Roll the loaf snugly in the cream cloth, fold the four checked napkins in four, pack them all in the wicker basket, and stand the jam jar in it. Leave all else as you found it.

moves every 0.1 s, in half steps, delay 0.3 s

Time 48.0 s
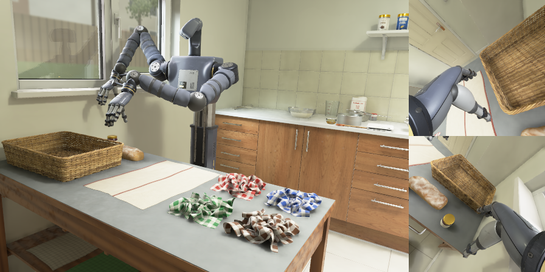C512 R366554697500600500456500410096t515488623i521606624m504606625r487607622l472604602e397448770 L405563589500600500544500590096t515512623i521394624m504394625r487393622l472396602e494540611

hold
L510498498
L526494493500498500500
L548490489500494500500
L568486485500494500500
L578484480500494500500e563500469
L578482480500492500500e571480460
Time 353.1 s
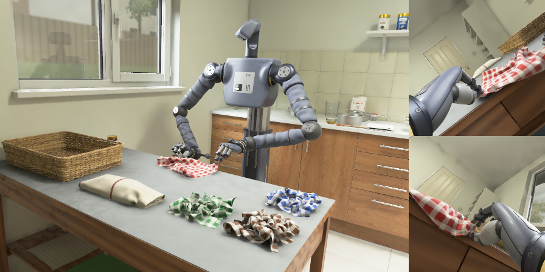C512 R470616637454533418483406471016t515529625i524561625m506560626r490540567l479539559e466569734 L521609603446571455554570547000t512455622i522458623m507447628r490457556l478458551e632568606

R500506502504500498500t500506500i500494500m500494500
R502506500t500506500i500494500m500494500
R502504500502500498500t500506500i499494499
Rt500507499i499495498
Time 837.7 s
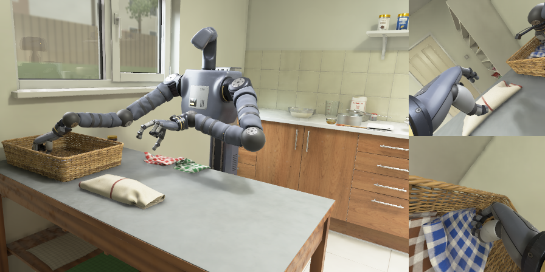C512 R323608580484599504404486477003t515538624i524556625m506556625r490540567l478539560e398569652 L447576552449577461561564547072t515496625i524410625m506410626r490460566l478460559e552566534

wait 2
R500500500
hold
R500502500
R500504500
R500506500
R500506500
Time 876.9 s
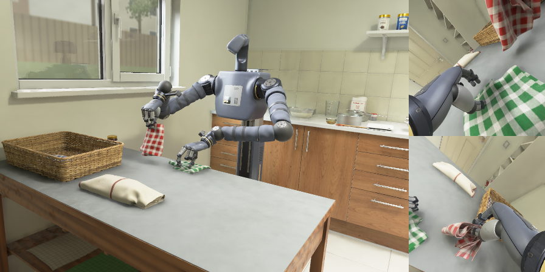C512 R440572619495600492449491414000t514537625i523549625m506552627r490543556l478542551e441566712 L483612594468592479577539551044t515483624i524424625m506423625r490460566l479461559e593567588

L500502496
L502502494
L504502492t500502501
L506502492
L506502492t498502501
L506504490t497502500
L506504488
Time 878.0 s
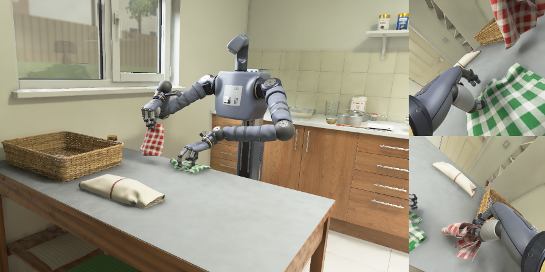C512 R440572619495600492449491414000t514537625i523549625m506552627r490543556l478542551e441566712 L485612592467592479577539551044t517482625i524424625m506423625r490460566l479461559e595566588

L508502490t496503500
L506504490t497503500
hold
hold
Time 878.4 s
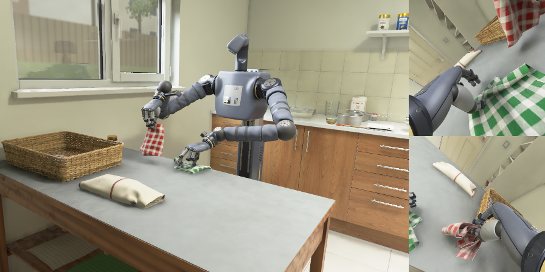C512 R440572619495600492449491414000t514537625i523549625m506552627r490543556l478542551e441566712 L486612591468592478577539551044t515482624i524424625m506423625r490460566l479461559e597565587

L502504496
Lt498504500
hold
hold
hold
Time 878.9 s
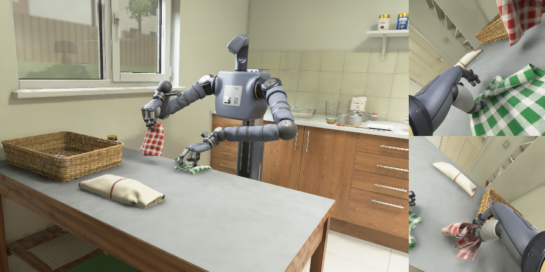C512 R440572619495600492449491414000t514537625i523549625m506552627r490543556l478542551e441566712 L486612590467592478577539551044t514482624i524424625m506423625r490460566l479461559e598565587

L500504500
L498504504
L496504506t499504500
L496504508
L496502508t502504501
L494502508
L494504508t504503501
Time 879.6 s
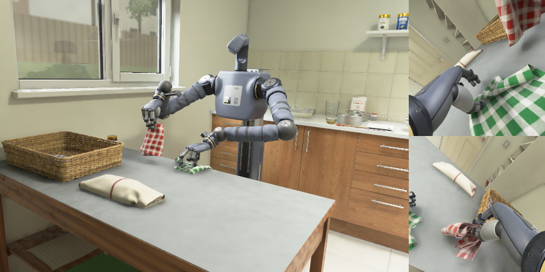C512 R440572619495600492449491414000t514537625i523549625m506552627r490543556l478542551e441566712 L486612590468592478577539551044t512483624i524424625m506423625r490460566l479461559e597565587

L494504508
L494504510t505503500
L494504510t505503500
L494504510t505503500
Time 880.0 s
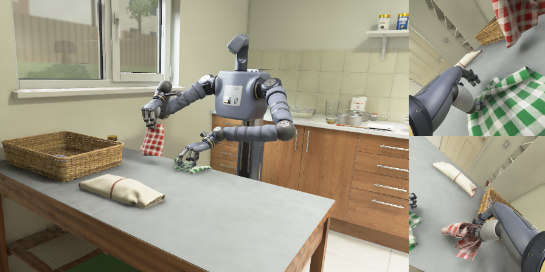C512 R440572619495600492449491414000t514537625i523549625m506552627r490543556l478542551e441566712 L485612591468592478577539551045t512483624i524424625m506423625r490460566l479461559e596566588

L494504508
L494504508
L496504508t504503501
L496504506
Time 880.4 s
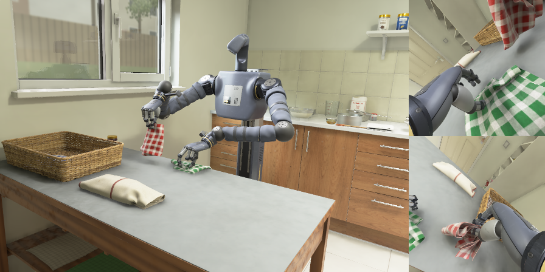C512 R440572619495600492449491414000t514537625i523549625m506552627r490543556l478542551e441566712 L484612593468592478577539551044t514483624i524424625m506423625r490460566l479461559e594567588

hold
hold
hold
L498494506e496494496
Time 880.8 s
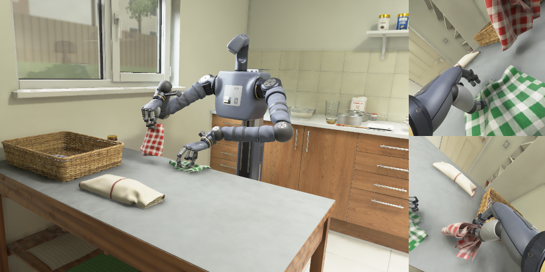C512 R440572619495600492449491414000t514537625i523549625m506552627r490543556l478542551e441566712 L483612595468592478577539551044t515482624i524424625m506423625r490460566l479461559e593568589

L496484508
L492470510t501501500
L492460512t498498500
L494464512t497498499
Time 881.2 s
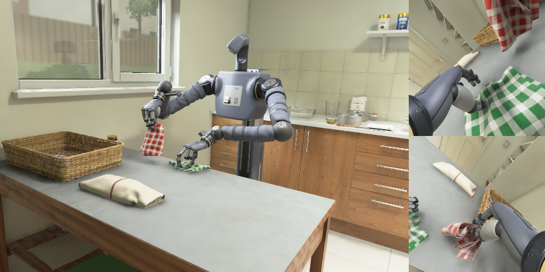C512 R440572619495600492449491414000t514537625i523549625m506552627r490543556l478542551e441567712 L483611595468592478577539551046t518485625i524424625m506423625r490460566l479461559e593567588

L498474508
L498486504t498499500
L498494500502500502500
hold
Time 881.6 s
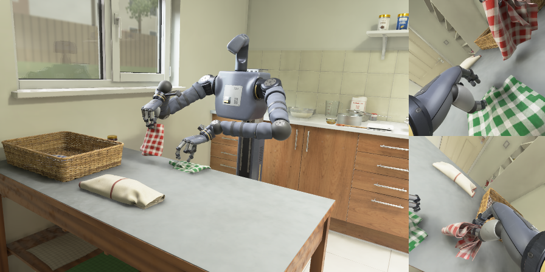C512 R440572619495600492449491414000t514537625i523549625m506552627r490543556l478542551e441566712 L482604598468592478577539551045t516483625i524424625m506423625r490460566l479461559e591565587

L502500500500500500500
L500500500t500497500i500503500m500503501
L494502506502498496500t501493499m500502500
L486502512506496492500t500498500i500502500m500502500
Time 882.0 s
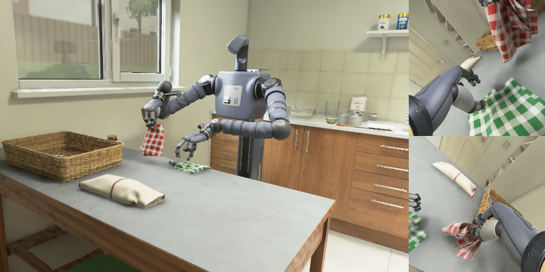C512 R440572619495600492449491414000t514537625i523549625m506552627r490543556l478542551e441566712 L481603598467592479577539551044t515483625i524424625m506423625r490460566l479461559e591565587

L478502518510492488500
L473504525512490484500e440494505
L471506527512490482500
L473504527512490482500t500499500
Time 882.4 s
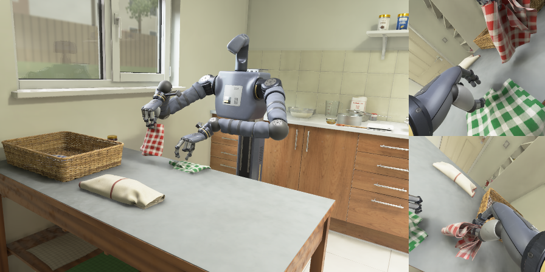C512 R440572619495600492449491414000t514537625i523549625m506552627r490543556l478542551e441566712 L480603600471594481577535554038t515479624i524426625m506426625r490460566l479461559e588565587

L475508527512490484500t500495499i500503500m500502500
L476510523512492486500t500499500i500501500
L482516518512492486500i500501500
L486520514512492488500
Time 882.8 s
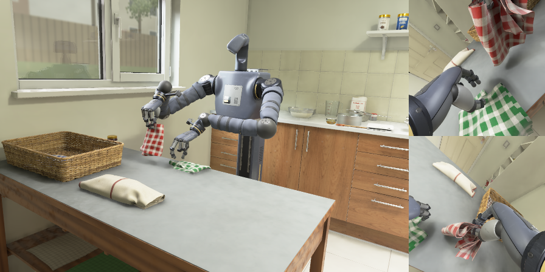C512 R440572619495600492449491414000t514537625i523549625m506552627r490543556l478542551e441566712 L474605606485598488576519562039t515480625i524426625m506426625r490460566l479461559e575565589

L488522512508494490500
L492520508506498494500
L498518504
L500516500
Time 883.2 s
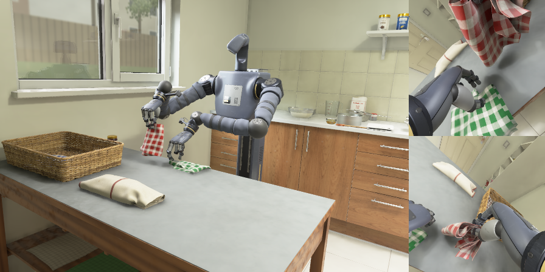C512 R440572619495600492449491414000t514537625i523549625m506552627r490543556l478542551e441566712 L471608609494600495574508567036t515479625i524428625m506428625r490460566l479461559e566566593

L500516500500498500500
L500514500
L500512500
L500508500
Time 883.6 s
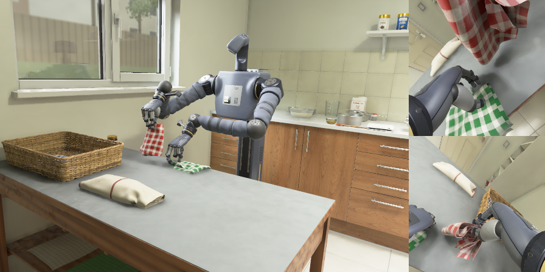C512 R440572619495600492449491414000t514537625i523549625m506552627r490543556l478542551e441566713 L470613610497600498573504568036t515479625i524428625m506428625r490460566l479461559e564567595

L500504500
hold
hold
hold
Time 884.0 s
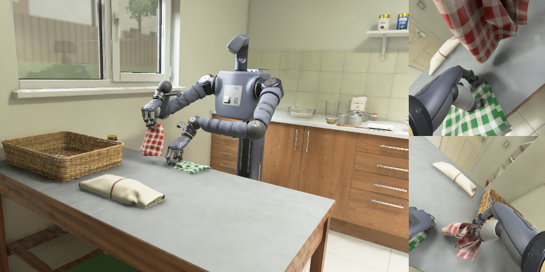C512 R440572619495600492449491414000t514537625i523549625m506552627r490543556l478542551e441566713 L470615611497600498573503569036t515479625i524428625m506428625r490460566l479461559e564568596

Lt500495500i500505500m500504500
Lt500494500
Lt500494500i500505500m500505500
Lt500494500i500506500m500505500
Lt500494500i500505500m500505500
Lt500495500i500506500m500505500
Lt500494500i500506500m500505500
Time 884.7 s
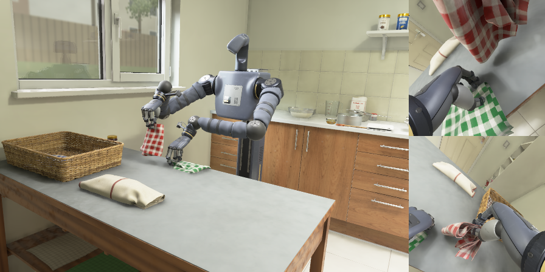C512 R440572619495600492449491414000t514537625i523549625m506552627r490543556l478542551e441566713 L470615611497600498573503569027t515474625i524433626m506432625r490460566l479461559e564568596

Lt500494500i500506500m500505500
Lt500494499i500506499m500505500
Lt500493499i500507499m500505500
Li500506500m500505500
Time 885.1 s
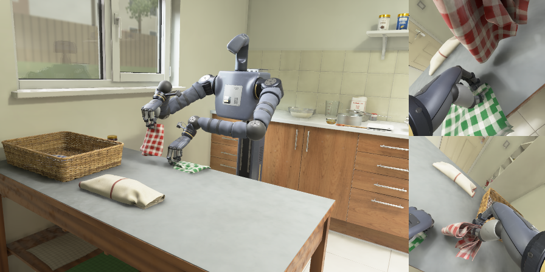C512 R440572619495600492449491414000t514537625i523549625m506552627r490543556l478542551e441566713 L470615610497600498573504569014t515468625i524440626m506438625r490460566l479461559e564568596

Lt500495500i500506500m500505500
Lt501494500i499507499m500505500
Lt501493500i499508498m500506500
L502502502t502492499m500507499
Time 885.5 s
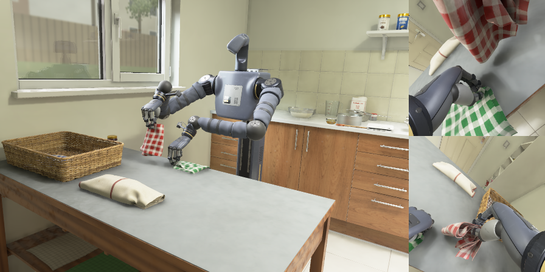C512 R440572619495600492449491414000t514537625i523549625m506552627r490543556l478542551e441566713 L470615610497600498573504569003t514462625i524445626m506444626r490460566l479461559e564568596

Lt502494498i498504498m500503498
Lt503479492i496511496m499510494r500500499l500500499
Lt505465484i494518492m498517490r500500497l500500497
Lt507457477i492523489m497522487
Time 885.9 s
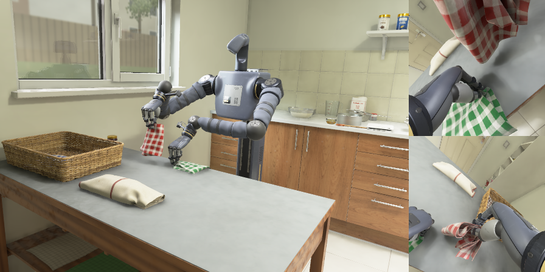C512 R440572619495600492449491414000t514537625i523549625m506552627r490543556l478542551e441566713 L470615610497600497573504569000t513461626i525449626m506447627r490460566l479461559e564568596

Lr500500497l501500498
Lr500500497l501499498
Ll501499498
Lr500500497l500500498
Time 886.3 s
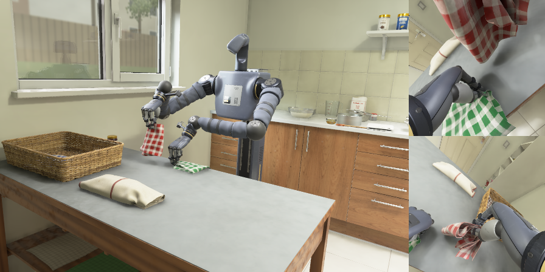C512 R440572619495600492449491414000t514537625i523549625m506552627r490543556l478542551e441566713 L470615611497600497573504569000t513460625i523449626m507447627r490460563l479460557e564568596

L500502500l500500498
L500498498r500499497l500500498
L502494496l500499498
L502488494500498500500e498488492
L502482492r500499499l500499499
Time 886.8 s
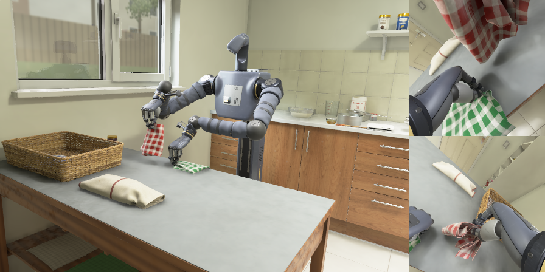C512 R440572619495600492449491414000t514537625i523549625m506552627r490543556l478542551e441566713 L470615610497600497573504569000t513460625i524451625m507447627r490460559l479460553e564568596

L502480492500498500500l500499499
L502480492500496500500r499499499
L502484494r499499499
L500488496r499499499
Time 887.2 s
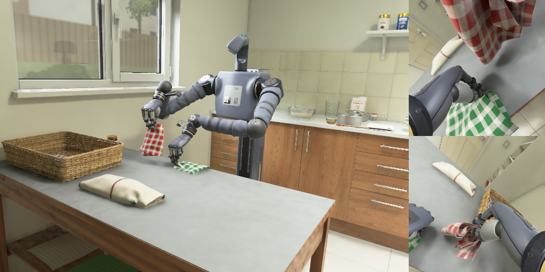C512 R440572619495600492449491414000t514537625i523549625m506552627r490543556l478542551e441566712 L471612609498600497572504569000t513460625i524451625m507447627r490459557l478459552e564566594

L500494498r500498499
hold
Lr500499500
hold
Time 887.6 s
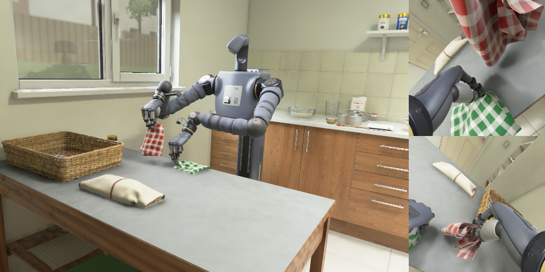C512 R440572619495600492449491414000t514537625i523549625m506552627r490543556l478542551e441566712 L471609608498600497571504571000t513460625i524451625m507447627r490458556l478458551e564565593

hold
L504498498502498500500
L506494494504496502500
L510492490504494506500
L514490488504494506500
L516488490506494506500
L516488490506494506500
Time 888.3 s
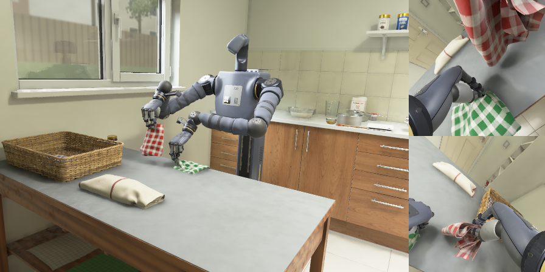C512 R440572619495600492449491414000t514537625i523549625m506552627r490543556l478542551e441566712 L471608607497600499570503572000t513460625i524451625m507447627r490457556l478458551e565565593

L516492488506494506500
L514496488506494506500
L514498488504492506500
L514500490502492504500
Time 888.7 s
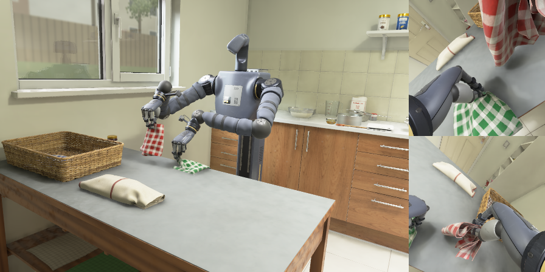C512 R440572619495600492449491414000t514537625i523549625m506552627r490543556l478542551e441566712 L474606605492600503566503575000t513460625i524451625m507447627r490457556l478458551e570566591

L514502490502494504500
L514502490502494504500
L514502490504494504500
L514502488504494502500
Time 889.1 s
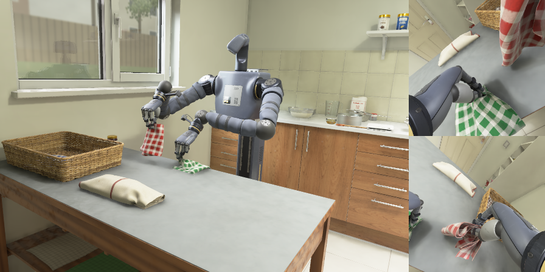C512 R440572619495600492449491414000t514537625i523549625m506552627r490543556l478542551e441566712 L477606602488599505562503578000t513460625i524451625m507447627r490457556l478458551e574566590

L510502492502494502500
L508500494
L504500498500498502500
hold
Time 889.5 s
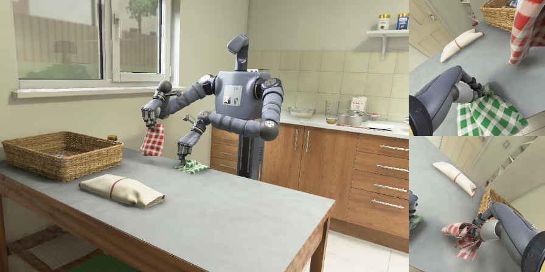C512 R440572619495600492449491414000t514537625i523549625m506552627r490543556l478542551e441566712 L480606600485599507558503581000t513460625i524451625m507447627r490457556l478458551e578567590

L500500500
hold
hold
L496500504500502498500e494492496
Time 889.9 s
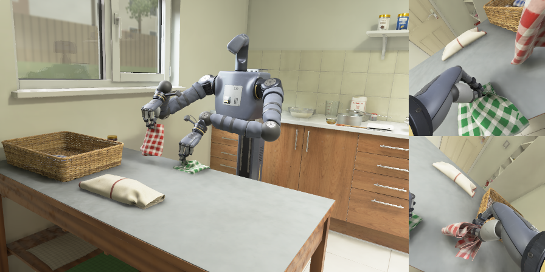C512 R440572619495600492449491414000t514537625i523549625m506552627r490543556l478542551e441566712 L481606599484598507557503582000t513460625i524451625m507447627r490457556l478458551e580568590

L492502508498504496500
L486504514496508496500
L482504516496510494500
L480504518496510494500
L482504518496510494500
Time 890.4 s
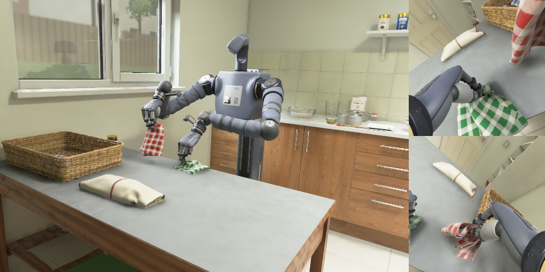C512 R440572619495600492449491414000t514537625i523549625m506552627r490543556l478542551e441566712 L480606600486599506558503581000t513460625i524451625m507447627r490457556l478458551e578567590

L484506518496510494500
L484508516496510494500
L486512516496508496500
L488514514496508496500
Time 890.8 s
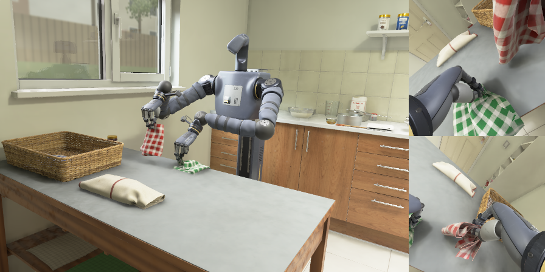C512 R440572619495600492449491414000t514537625i523549625m506552627r490543556l478542551e441566712 L476607604490599504564503577000t513460625i524451625m507447627r490457556l478458551e573566591

L488514516496506496500
L488512516496506496500
L488514514496506496500
L488514514496508496500
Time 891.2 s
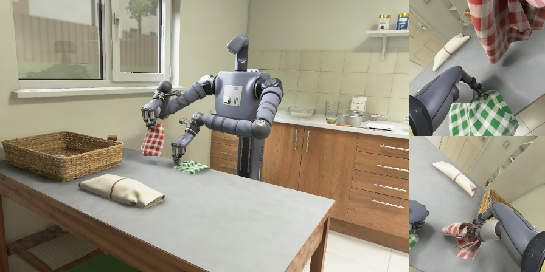C512 R440572619495600492449491414000t514537625i523549625m506552627r490543556l478542551e441566712 L473610607494600502569503572000t513460625i524451625m507447627r490457556l478458551e569567593

L490510512496506498500
L494508508498504498500
hold
L500502502
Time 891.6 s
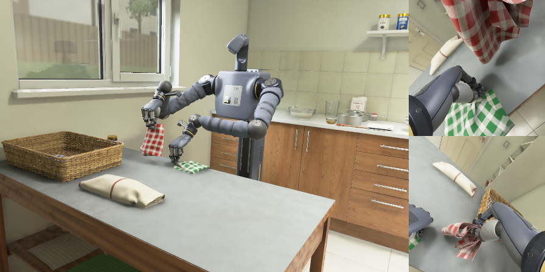C512 R440572619495600492449491414000t514537625i523549625m506552627r490543556l478542551e441566712 L471613610497600499573503568000t513459625i524451625m507447627r490457556l478458551e565568594

hold
hold
hold
Lt507462480i494517491m497518488
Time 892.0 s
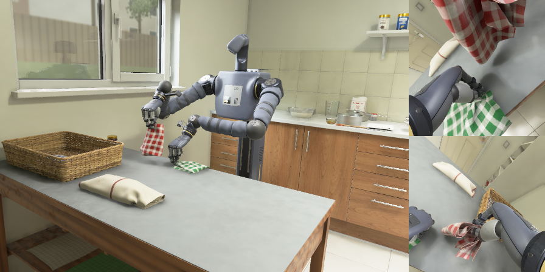C512 R440572619495600492449491414000t514537625i523549625m506552627r490543556l478542551e441566712 L470614611498600498574503567000t513460625i524451625m507447627r490457556l478458551e564568595

Lt504483492i498501499m499505495r500500503l500500502
Lt502508498i501484501m499489498r500504506l501503505
Lt502518500i500481500m499484499r500503508l501503507
Lt502522500i500481499m499483500
Lt500513500i499490499m500491500r500500504l500500504
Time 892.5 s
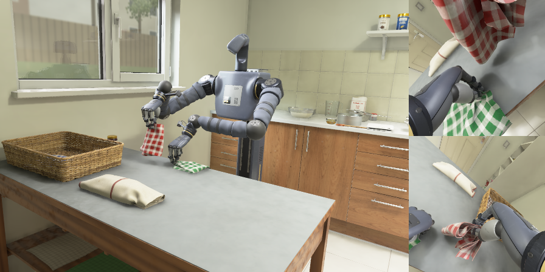C512 R440572619495600492449491414000t514537625i523549625m506552627r490543556l478542551e441566712 L470614611498600498574503567000t513458624i524448626m507445626r490457558l478458552e564568595

Lt500504500i499497500m500498500l500500502
hold
Li500501500
Lt500499500
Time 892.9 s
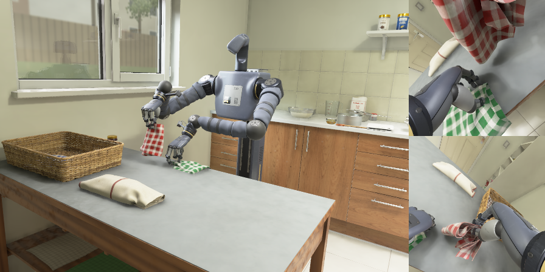C512 R440572619495600492449491414000t514537625i523549625m506552627r490543556l478542551e441566712 L470614611498600498574503567034t515477624i524429625m506428625r490460565l479461559e564568595

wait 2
L504488500496500502500t500502500i500498500m500498500
L506476500494500504500e506488490
L510462502492502508500e512486486
L514452502490504510500t500504500i500496500m500496500e516486484
